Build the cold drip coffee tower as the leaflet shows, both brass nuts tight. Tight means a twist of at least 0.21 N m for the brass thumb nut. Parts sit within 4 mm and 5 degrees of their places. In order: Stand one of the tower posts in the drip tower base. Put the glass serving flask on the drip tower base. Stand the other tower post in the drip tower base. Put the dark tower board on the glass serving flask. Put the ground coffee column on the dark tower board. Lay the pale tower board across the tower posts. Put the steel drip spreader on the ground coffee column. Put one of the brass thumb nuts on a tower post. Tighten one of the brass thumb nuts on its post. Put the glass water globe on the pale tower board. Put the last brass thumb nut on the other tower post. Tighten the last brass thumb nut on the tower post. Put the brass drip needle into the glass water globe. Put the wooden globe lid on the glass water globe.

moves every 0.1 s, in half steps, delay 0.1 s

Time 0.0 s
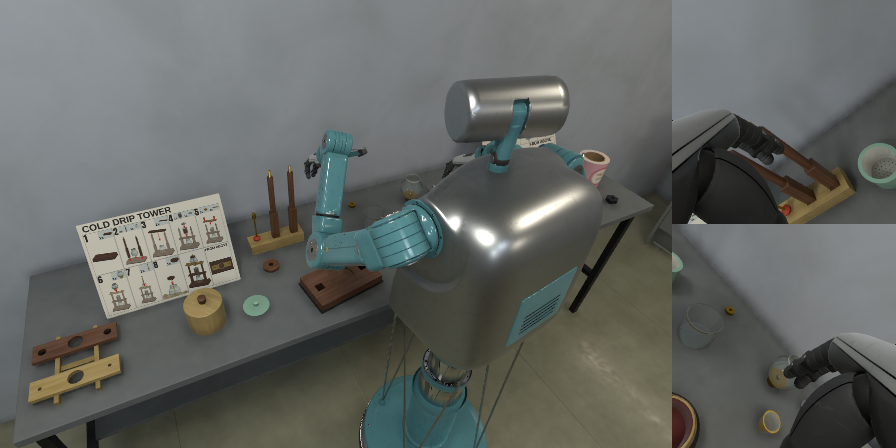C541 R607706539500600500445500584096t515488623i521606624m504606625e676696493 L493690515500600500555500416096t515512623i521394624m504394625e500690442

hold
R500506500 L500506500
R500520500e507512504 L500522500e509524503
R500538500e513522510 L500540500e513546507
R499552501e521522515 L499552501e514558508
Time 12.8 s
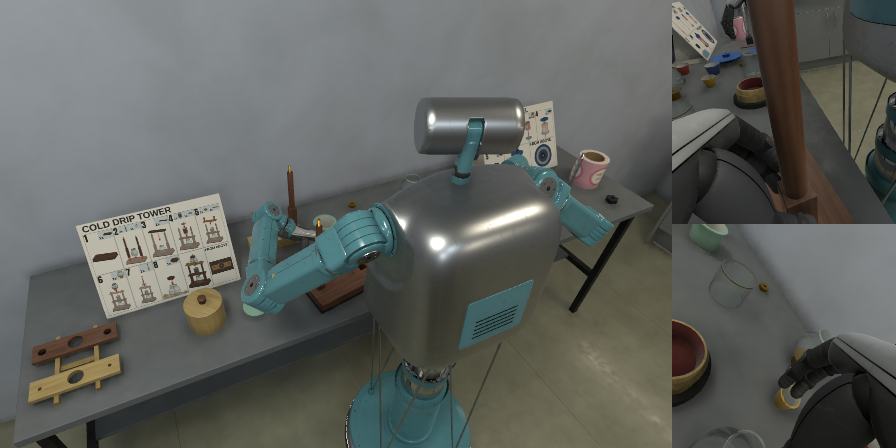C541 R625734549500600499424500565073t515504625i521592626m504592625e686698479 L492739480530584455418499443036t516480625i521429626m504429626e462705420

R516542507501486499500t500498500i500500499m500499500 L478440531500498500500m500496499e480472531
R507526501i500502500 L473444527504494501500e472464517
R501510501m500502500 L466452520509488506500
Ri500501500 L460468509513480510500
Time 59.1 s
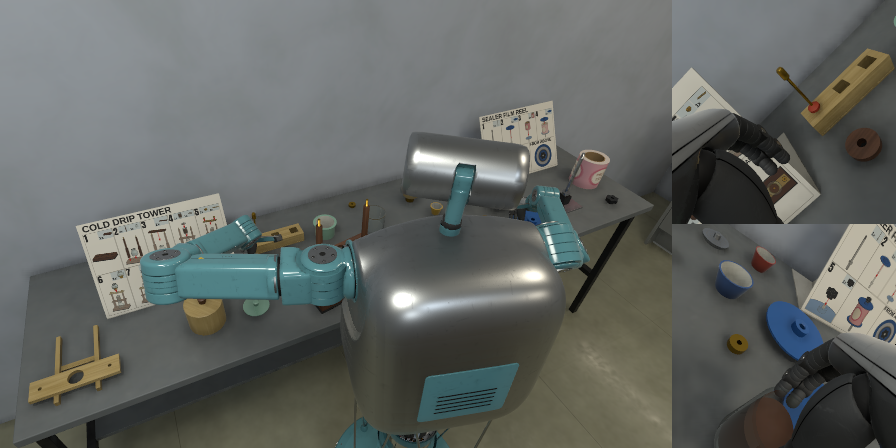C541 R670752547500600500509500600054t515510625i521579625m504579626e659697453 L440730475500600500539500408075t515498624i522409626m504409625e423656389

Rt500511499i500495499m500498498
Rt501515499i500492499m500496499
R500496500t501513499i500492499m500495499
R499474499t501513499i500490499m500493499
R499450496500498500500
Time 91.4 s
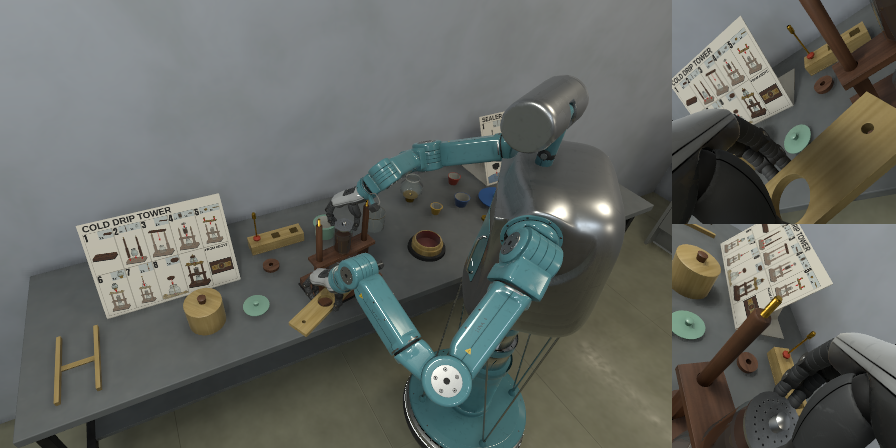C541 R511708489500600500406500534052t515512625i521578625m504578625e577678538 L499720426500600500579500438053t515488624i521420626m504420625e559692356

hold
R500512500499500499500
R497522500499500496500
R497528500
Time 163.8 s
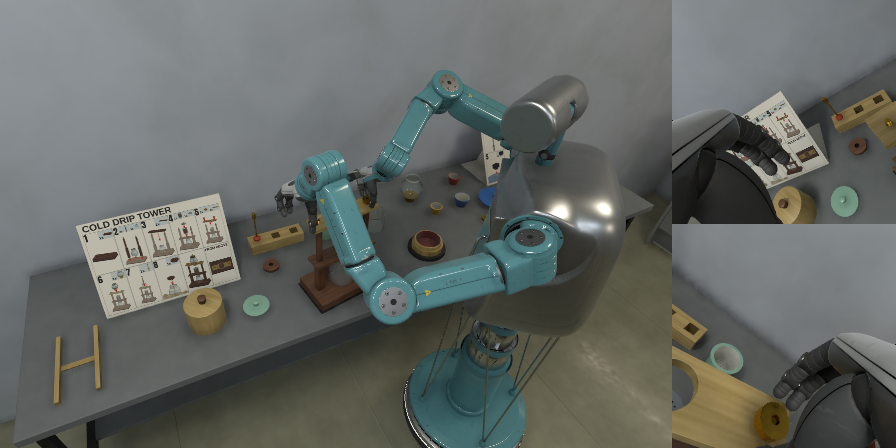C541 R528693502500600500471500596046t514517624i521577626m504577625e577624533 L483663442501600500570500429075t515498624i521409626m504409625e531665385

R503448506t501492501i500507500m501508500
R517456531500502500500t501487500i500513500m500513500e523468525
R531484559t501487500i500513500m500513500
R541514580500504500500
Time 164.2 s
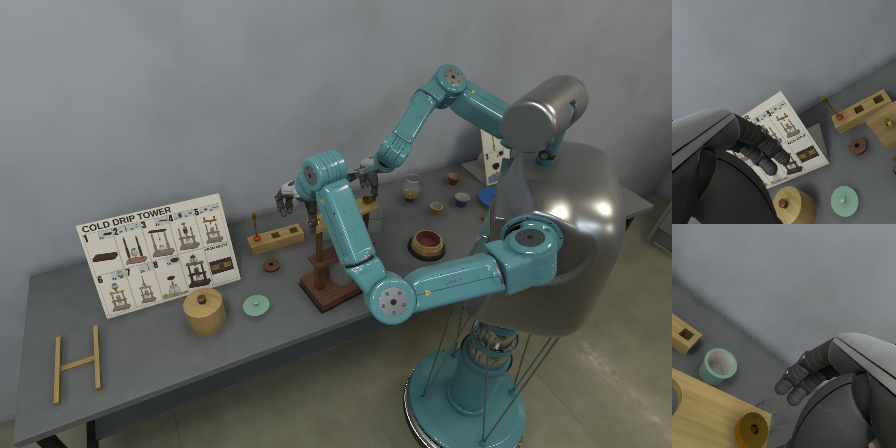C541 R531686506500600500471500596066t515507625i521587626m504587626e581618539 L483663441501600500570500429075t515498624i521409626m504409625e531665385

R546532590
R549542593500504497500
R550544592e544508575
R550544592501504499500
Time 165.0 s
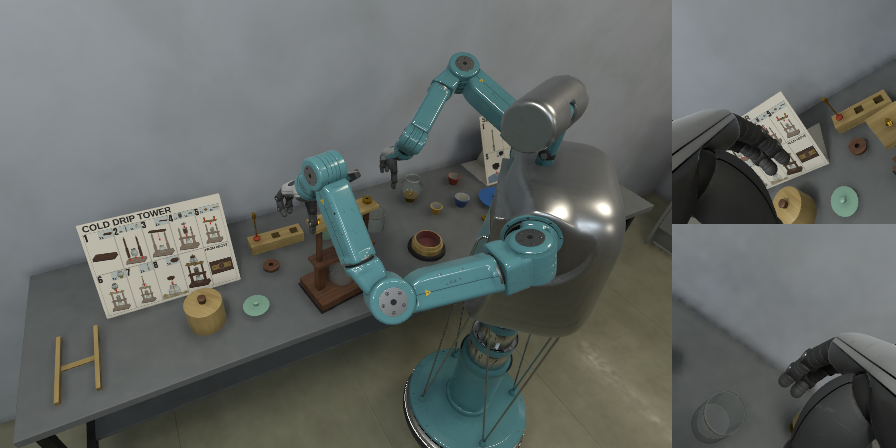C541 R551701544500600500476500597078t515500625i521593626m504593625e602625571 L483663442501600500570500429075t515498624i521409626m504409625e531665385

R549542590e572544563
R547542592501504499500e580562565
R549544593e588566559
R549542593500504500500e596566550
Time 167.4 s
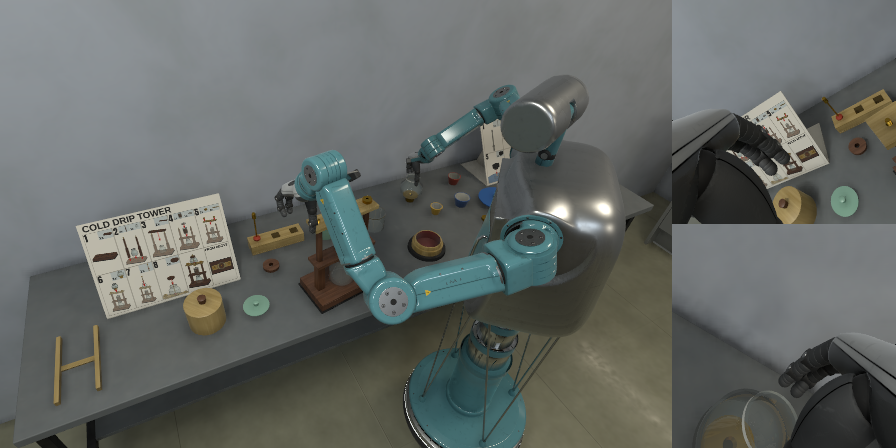C541 R583745607500600500484500599078t515500625i521593626m504593625e648657591 L483663442501600500570500429075t515498624i521409626m504409625e531665385

hold
hold
hold
hold
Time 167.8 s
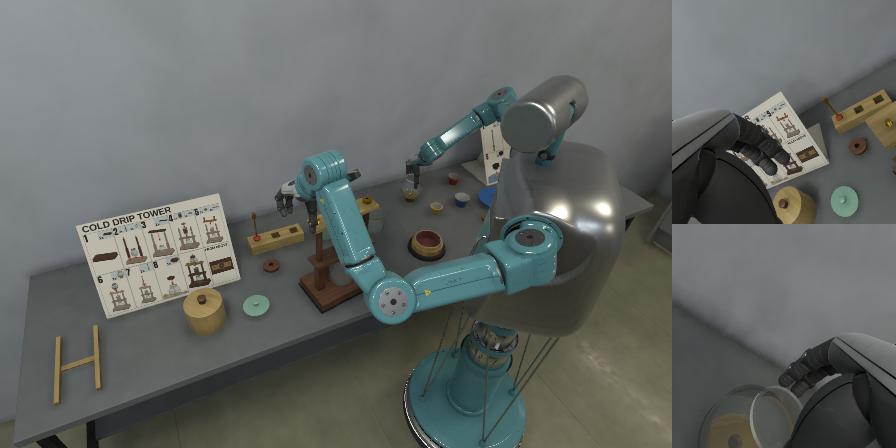C541 R583748607500600500484500599078t515500625i521593626m504593625e647659591 L483663442501600500570500429075t515498624i521409626m504409625e531665385

Rt500504500i500496500m500495500
hold
Rm500495500
Rt500504500i500496500m500495500
Rm500495500
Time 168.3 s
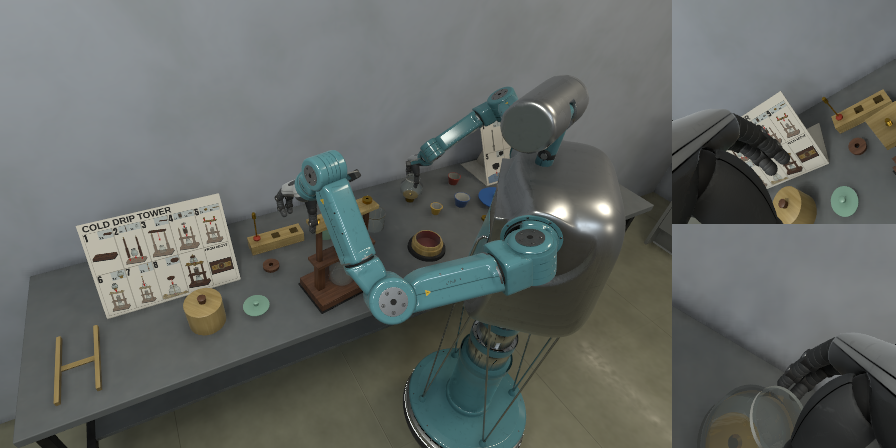C541 R583747607500600500484500599068t516505625i521588626m504587625e648659591 L483663442501600500570500429075t515498624i521409626m504409625e531665385

Rt499503500i500496500m500495500
Rt499503500i500496500m500495500
Rt500503500i500496500m500495500
Rt500503500i500496500m500495500
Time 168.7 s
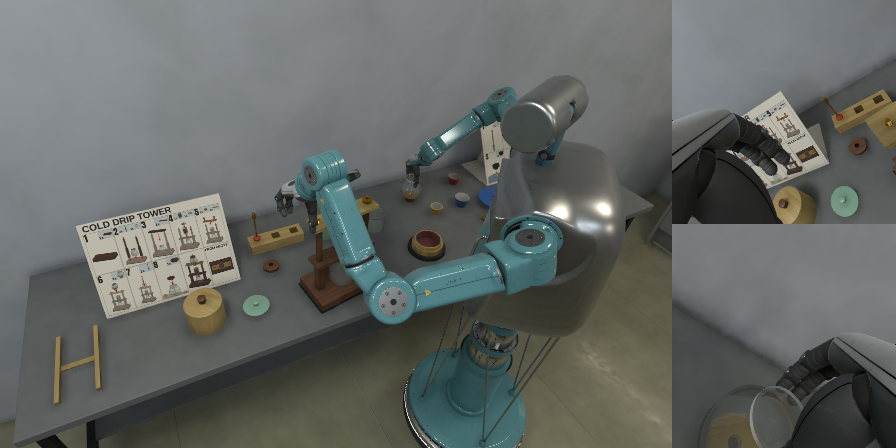C541 R583747607500600500484500599059t515508625i521583626m504581626e648659591 L483663442501600500570500429075t515498624i521409626m504409625e531665385

Rt500503500i500495500m499500500
Rt500504500i500495500m500501500
Rt500499500i500495500
Rt500501500i500498500m500499500
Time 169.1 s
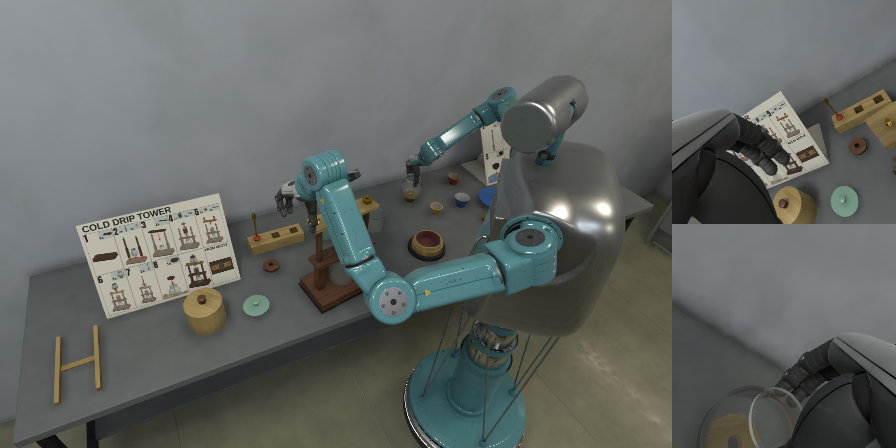C541 R583747607500600500484500599055t515510625i521579626m504581626e648659591 L483663442501600500570500429075t515498624i521409626m504409625e531665385

Rt500507499i500496499m500497499
Rt501513499i499494499m500495499
Rt501514499i499492499
R499486499t501514499i499490499m500494499
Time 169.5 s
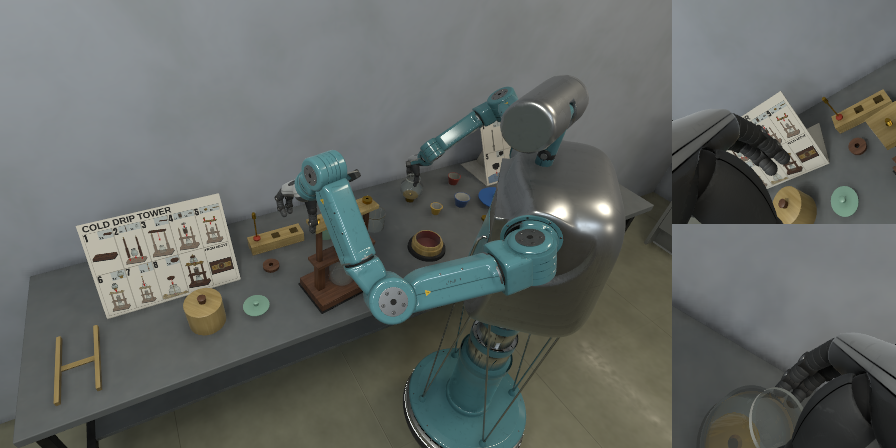C541 R583748607500600500484500599052t515512624i521578625m504579625e648659591 L483663442501600500570500429075t515498624i521409626m504409625e531665385

R497460494500498500500i500490499
R489440483500494500500
R477432466500488500500
R463434449500482500500
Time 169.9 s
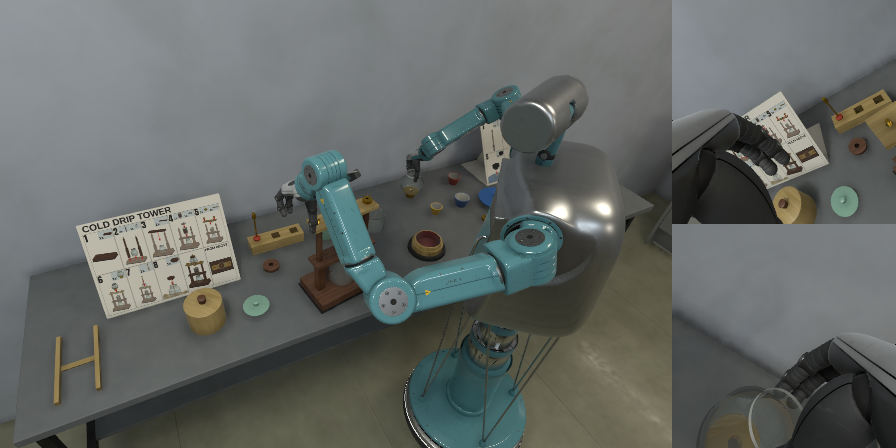C541 R581737603500600500479500598051t515512625i521577626m504579625e651656591 L483663442501600500570500429075t515498624i521409626m504409625e531665385

R453438434500478500500
R447440428501476499500
R447440425501474499500
R447440425500474500500e453482499
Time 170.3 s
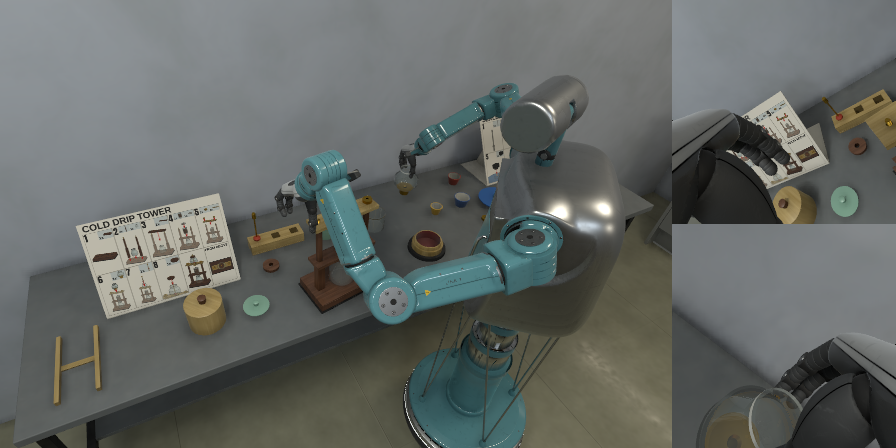C541 R570725589500600501463499593051t515512625i521577626m504579625e645654591 L483663442501600500570500429075t515498624i521409626m504409625e531665385

R447440425499474499500e449478497
R447440425499474499500e443474495
R447440425500474500500e445474493
R447440425500474500500e441472489
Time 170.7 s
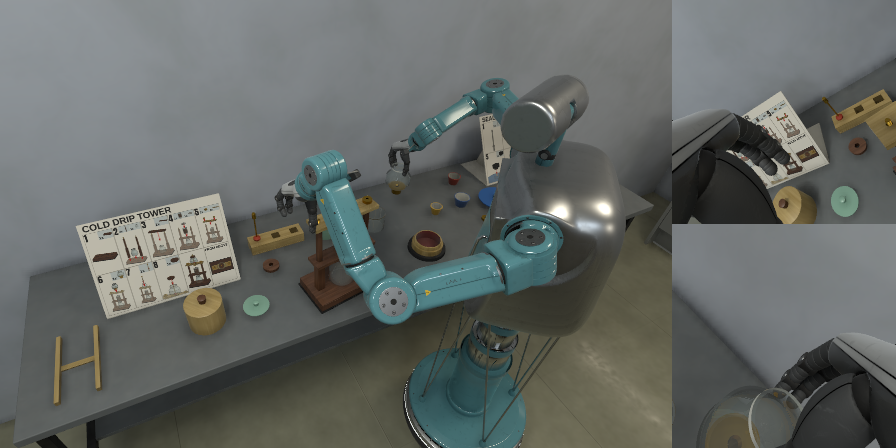C541 R559712573500600501446499584051t515512625i521577626m504579625e634649590 L483663442501600500570500429075t515498624i521409626m504409625e531665385

R449440424499476501500e439468485
R449440427499476501500
R449442430500476500500
R457452438499478499500
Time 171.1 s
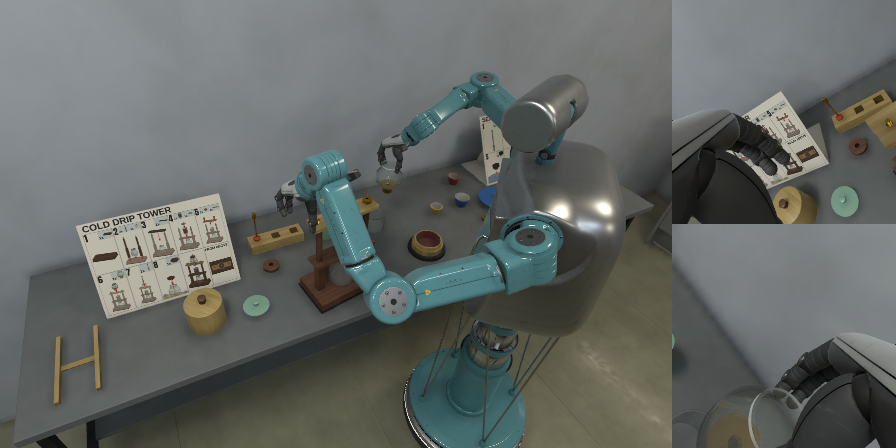C541 R549700558500600501432499573051t515512625i521577626m504579625e621643587 L483663442500600500570500429075t515498624i521409626m504409625e531665385

R467462454500484500500
R480476472500490500500
hold
hold
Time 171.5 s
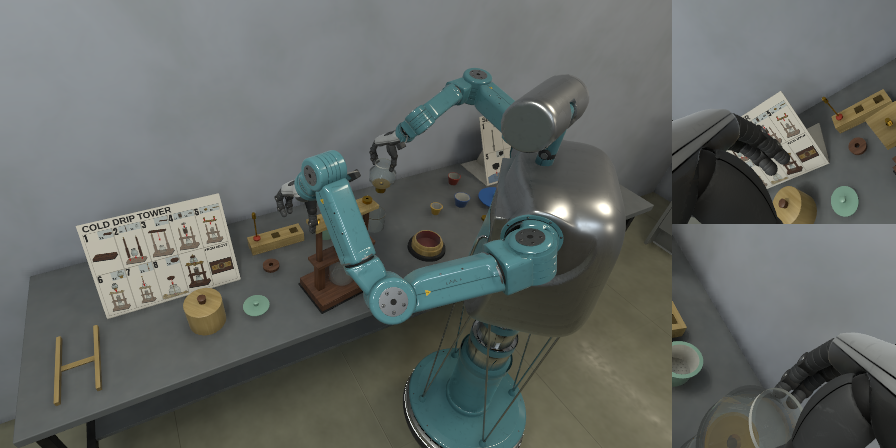C541 R544695551500600501426500568051t515512625i521577626m504579625e616640584 L483663442501600500570500429075t515498624i521409626m504409625e531665385

R500498500499500501500
hold
B500501499
B500501494
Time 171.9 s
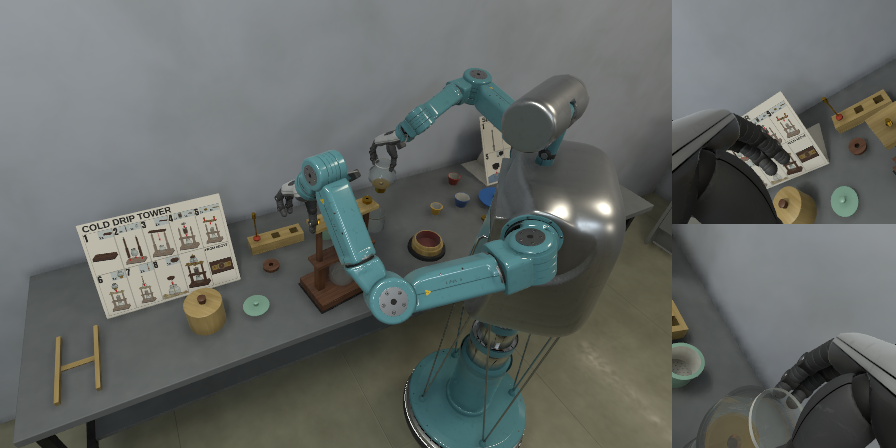C541 R544695551500600500426500568051t515512625i521577626m504579625e616640584 L483663442501600500570500428075t515498624i521409626m504409625e531665385

B498501484
B497502473
Rt499514498 B496504462
B495505452
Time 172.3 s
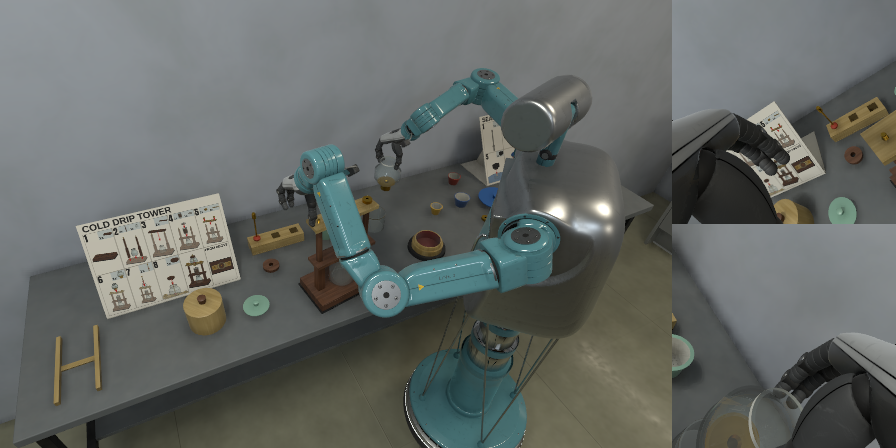C541 R552695557500600500432500573051t515512625i521577626m504579625e627640584 L483663452501600500564500423075t515498624i521409626m504409625e527665392

B494505443
B493506436
B492507431
B492507426
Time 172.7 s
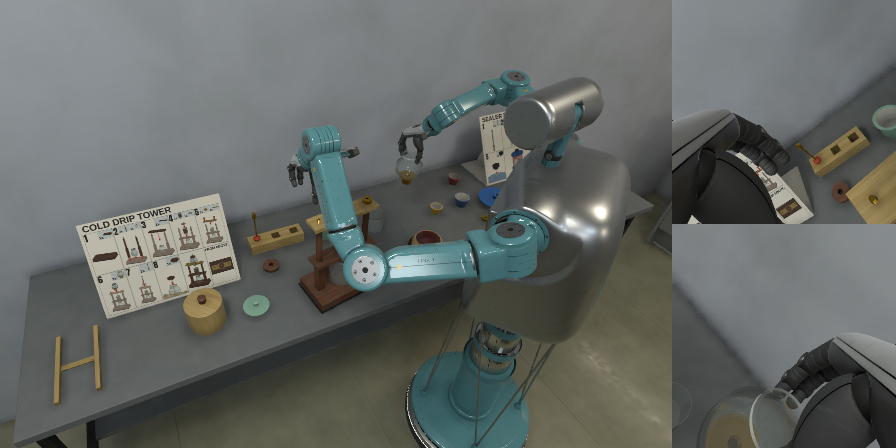C541 R571695566500600500444500583051t514512624i521577626m504579625e646640582 L486663474501600500551500414075t515498624i521409626m504409625e521665405

B492507423
R500500500t502514499 B492507422
B492507423
B492507425
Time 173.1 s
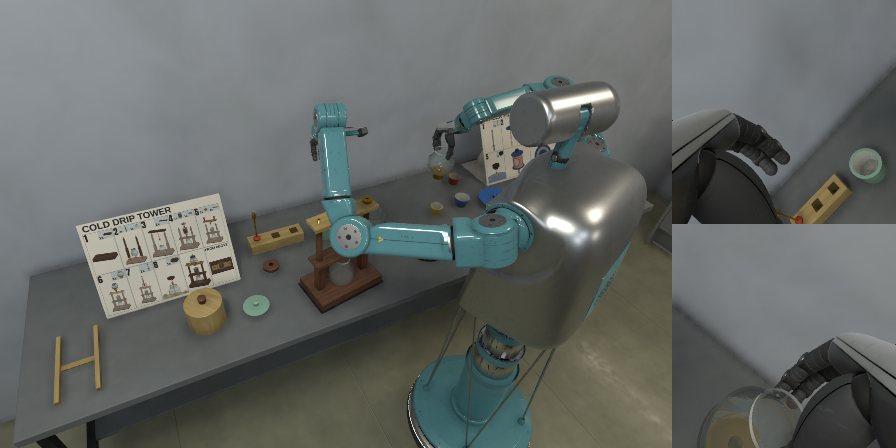C541 R605695575500600500468500595051t515512624i521577626m504579625e685641568 L499663508501600500527499404075t515498624i521409626m504409625e514665435

B492507429
B493506435
B494505443
B495505451
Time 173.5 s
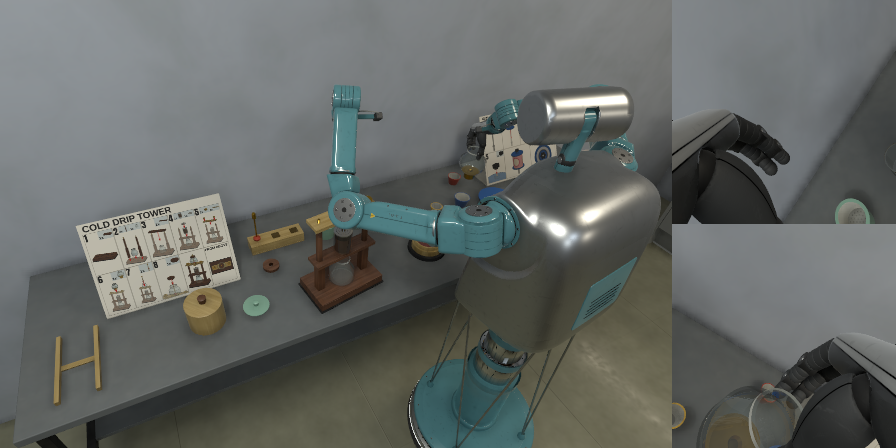C541 R629695575500600501486499599051t515512624i521577626m504579625e704641556 L513663528501600500509500400075t515498624i521409626m504409625e514665452

B495504460
B496503471
B498501482
B500500492
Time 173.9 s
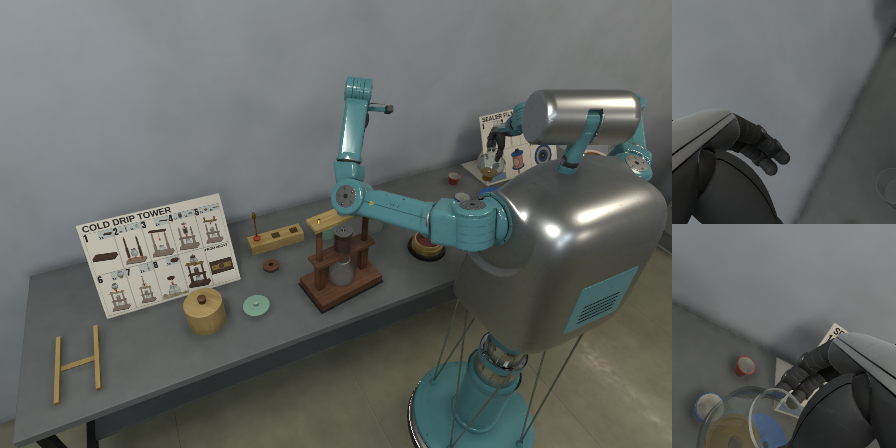C541 R644695572500600501497499600051t515512624i521577626m504578625e719641544 L523663540500600500497500400075t515498624i521409626m504409625e516665466

B499500493
B498500485
B496500472
B494499461
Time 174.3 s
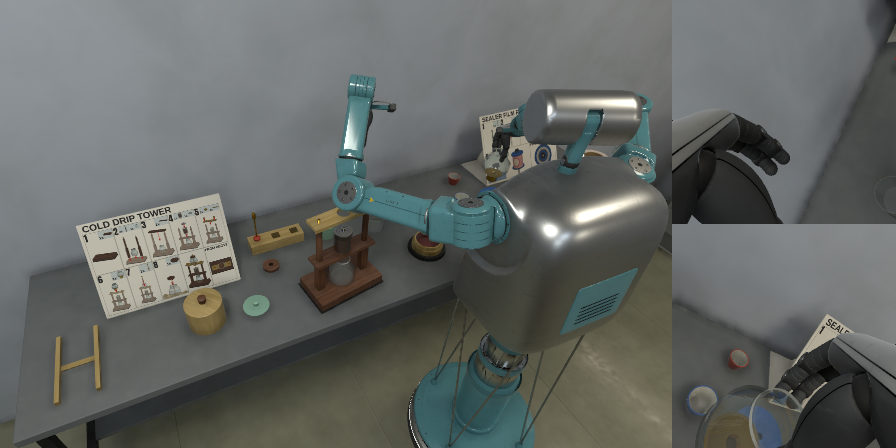C541 R649695572500600500501500600051t515512624i521577626m504578625e721641541 L527663543501600500494500400075t515498624i521409626m504409625e517665468

B492499451
B491499443
B490500435
B490500430
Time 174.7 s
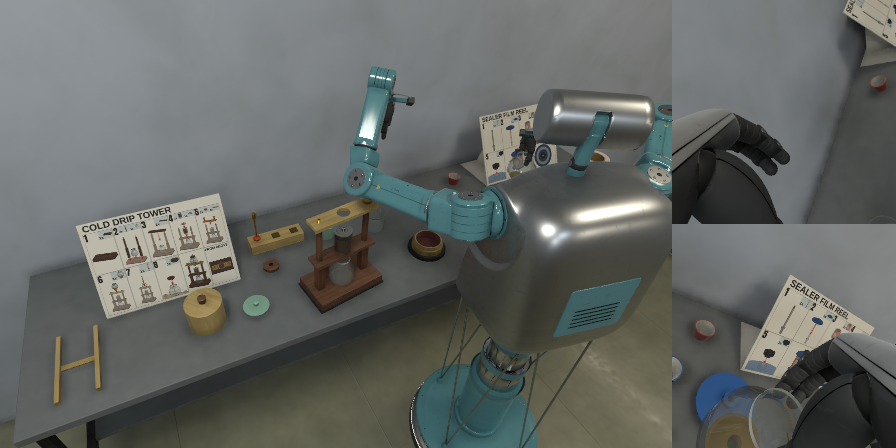C541 R675695564500600500519499598051t515512624i521577626m504578625e741641520 L550663559500600499476500403075t515498624i521409626m504409625e527665488

B489500426
B488499423
B488499422
B489499424
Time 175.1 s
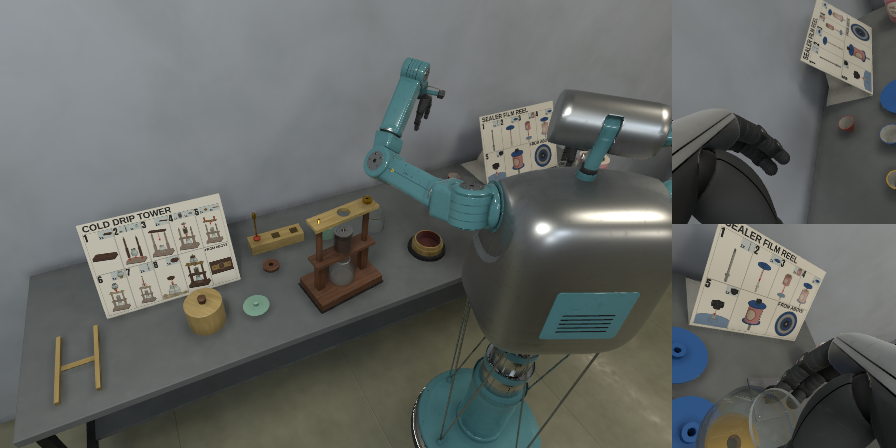C541 R706695548500600501541499591051t515512624i521577626m504578625e760641489 L582663571500600499454499411075t515498624i521409626m504409625e543665508

B489500427
B490500432
B491499438
B492499445
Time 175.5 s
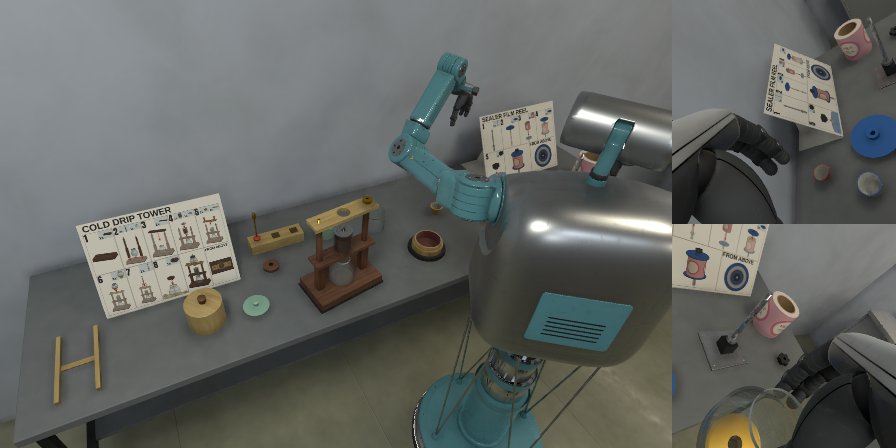C541 R729695527500600501559499581051t515512624i521577626m504578625e770641459 L613663576500600499436500423075t515498624i521409626m504409625e562665522

B493499454
B495500465
B497500476
B498500487
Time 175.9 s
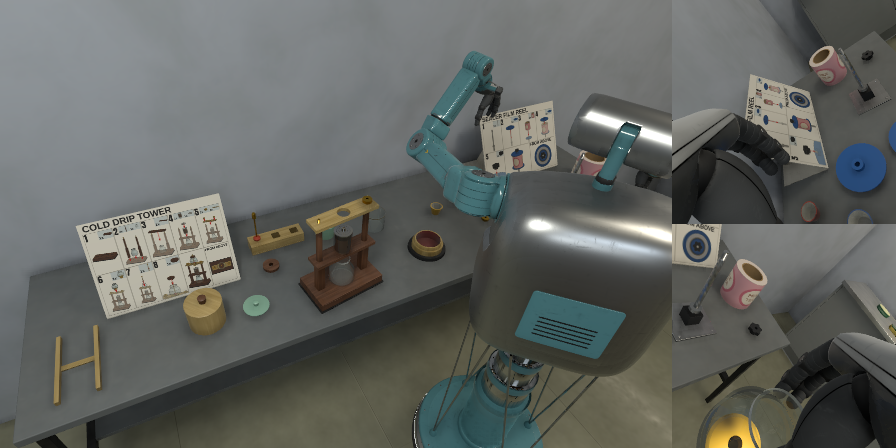C541 R739695515500600501568499574051t515512624i521577626m504578625e772641444 L629663576500600499429500430075t515498624i521409626m504409625e572665528

hold
hold
hold
hold
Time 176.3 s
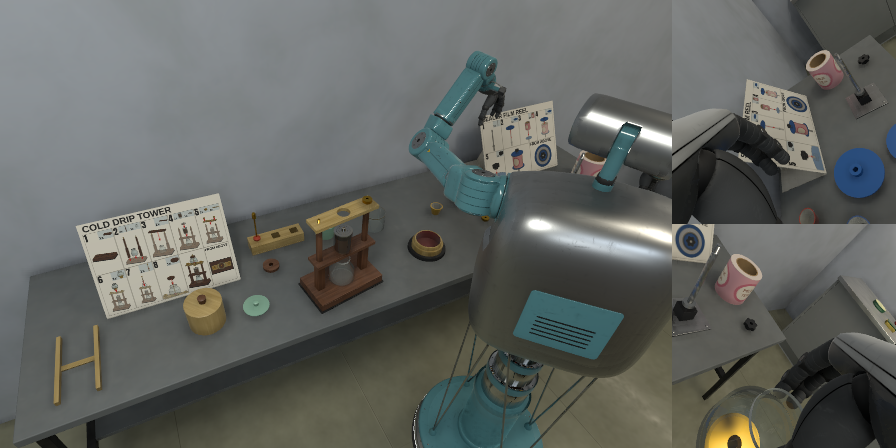C541 R740695514500600500569500573051t515512624i521577626m504578625e772641441 L631663576500600499428500431075t515498624i521409626m504409625e574665529

hold
L507528499500496500500t500497500i500502500m500503500
L514558500500492500500t500491500i500507500m500508500
L523584500500488500500t500488500i500511500m500511500
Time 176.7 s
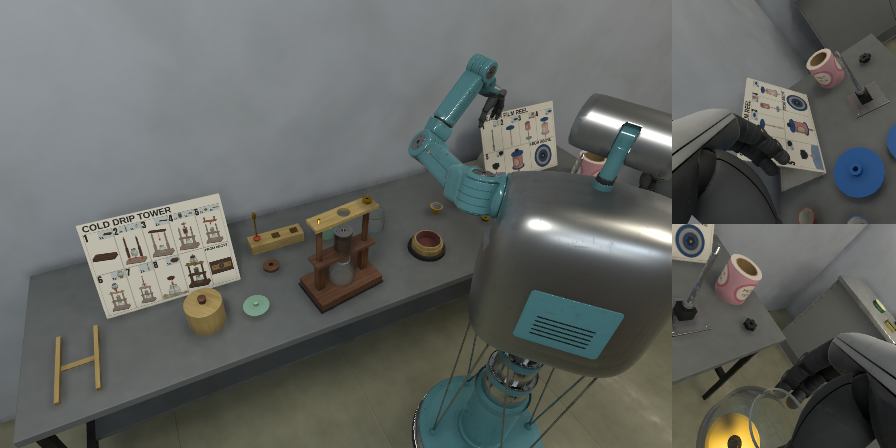C541 R740695514500600500569500573051t515512624i521577626m504578625e772641441 L633669576500600499429500429068t515495624i521412626m504412625e573669528

L527594501500486500500t500497500i500501500m500501500
L528600500500486500500t500493500i500504500m500502500
L527602498500486500500t500497500i500504500m500503500
L527602498500486500500i500504500m500503500
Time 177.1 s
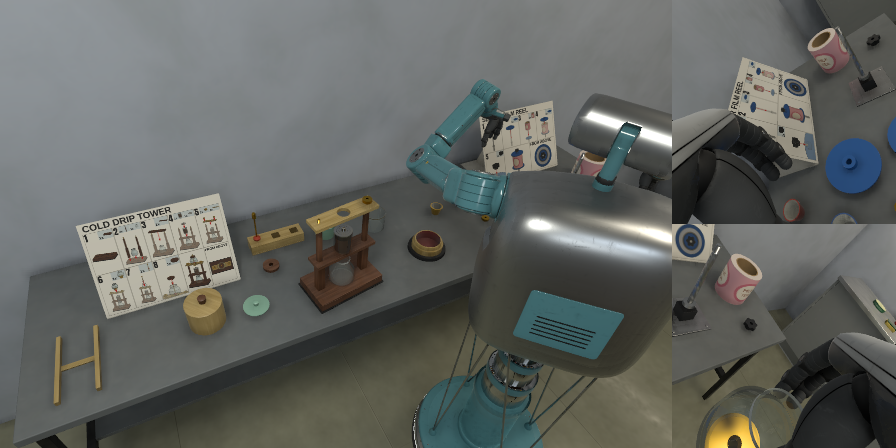C541 R740695514500600500569500573051t515512624i521577626m504578625e772641441 L638689576500600499437499422053t515486624i521419626m504418625e573681524

L528602500501484499500m500502500
L530602498501484499500t500497500i500503500m500502500
L527602498500486500500t500499500i500501500m500501500
L527602498501486501500t500501500
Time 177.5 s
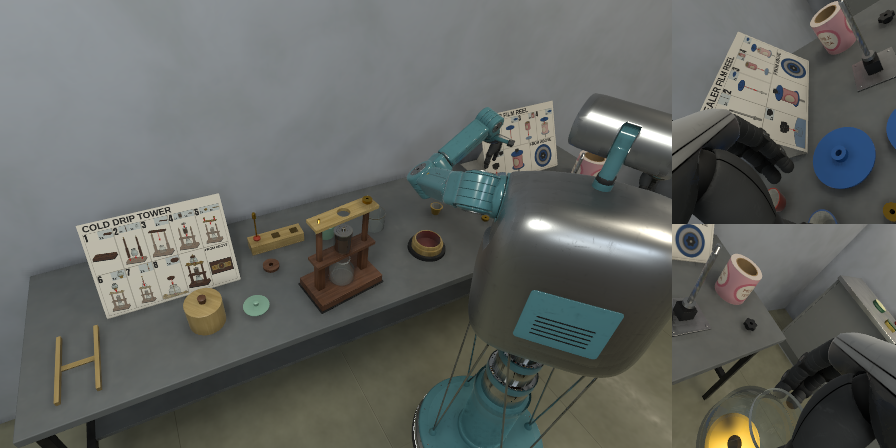C541 R740695514500600500569500573051t515512624i521577626m504578625e772641441 L644711576500600499446500416049t515484624i521422626m504420625e575691519

L528602500501486501500
L528600500501486499500t500501500
L528600500501486499500
L527602498500484500500
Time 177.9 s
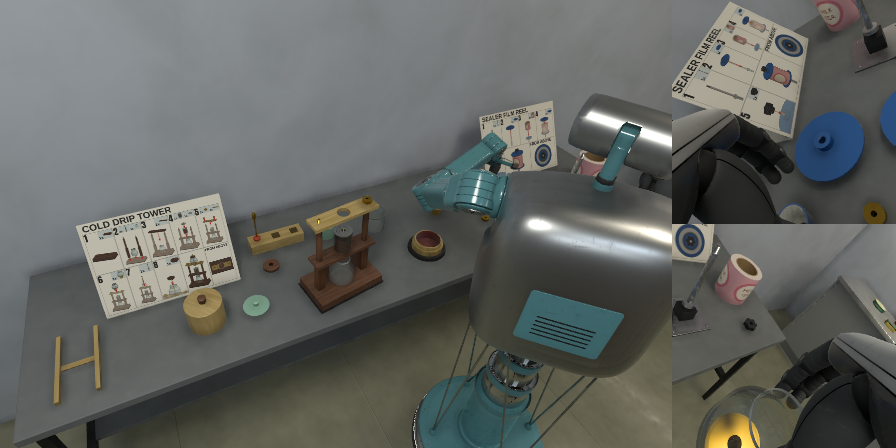C541 R740695514500600500569500573051t515512624i521577626m504578625e772641441 L650732576500600500455500411050t515486624i521421626m504420625e580700514

L527602498500484500500
L524600498503486500500
L521592498503490500500
L514574500500494500500
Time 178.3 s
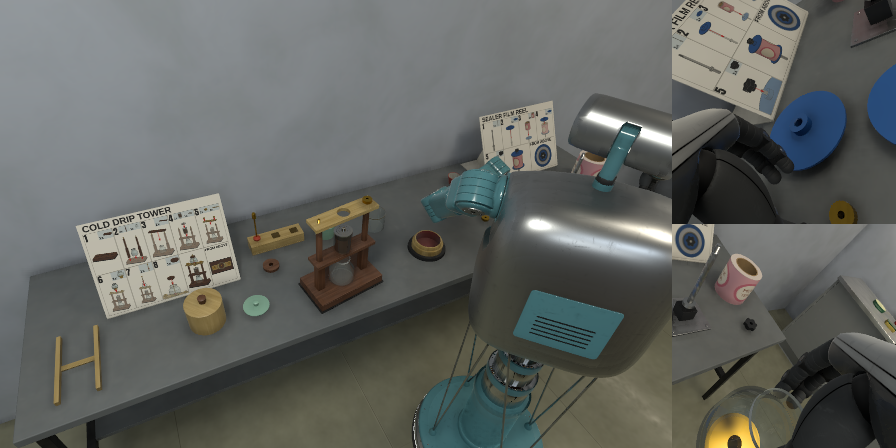C541 R740695514500600500569500573051t515512624i521577626m504578625e772641441 L655751576500600500463500407050t515486624i521421626m504420625e586705510

L506552500500496500500
L501526501e503502497
L500508500e497498503
hold
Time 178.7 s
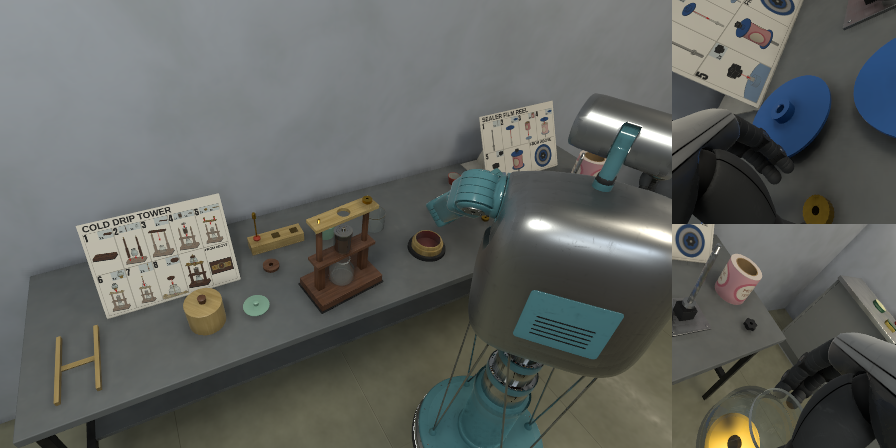C541 R740695514500600500569500573051t515512624i521577626m504578625e772641441 L656760576500600500466500406050t515486624i521421626m504420625e590707508

hold
L500516500
L499534501
L499544499
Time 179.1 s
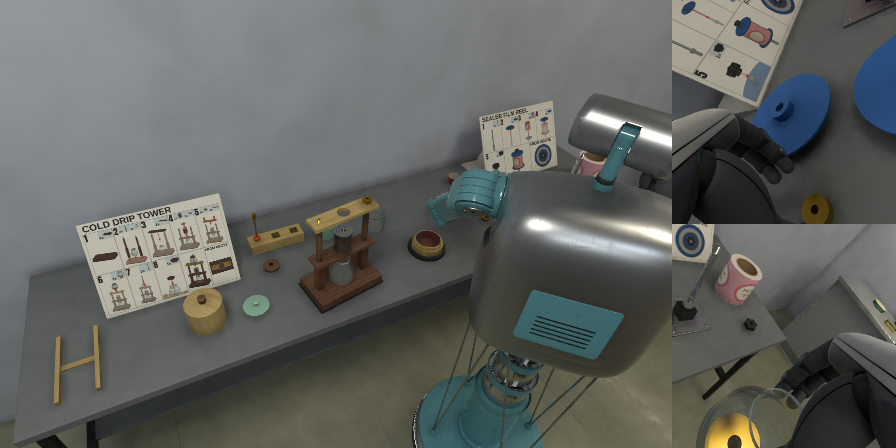C541 R740695514500600500569500573051t515512624i521577626m504578625e772641441 L656763576500600500466500406050t515486624i521421626m504420625e590708508

L500540500
L500534500
L500526500
L499516499
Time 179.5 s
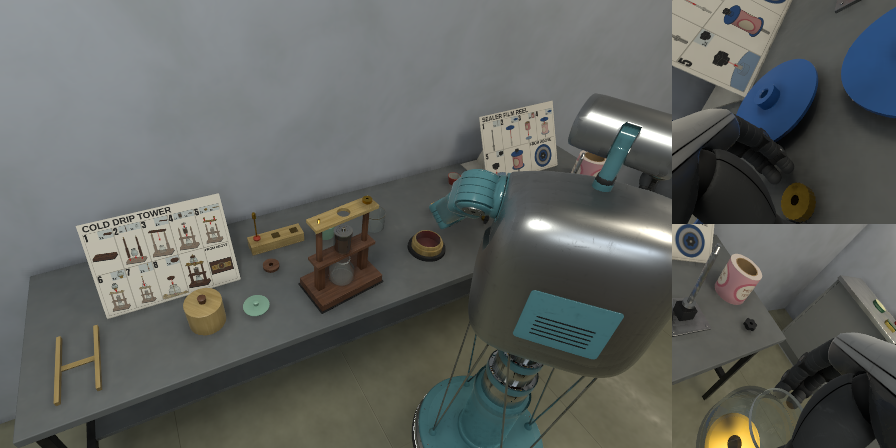C541 R740695514500600500569500573051t515512624i521577626m504578625e772641441 L656770576500600500465500406050t515486624i521421626m504420625e593709506

hold
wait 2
Lt500497500i500503500m500503500
Lt500495500i500505500m500505500
Lt500495500i500506500m500505500
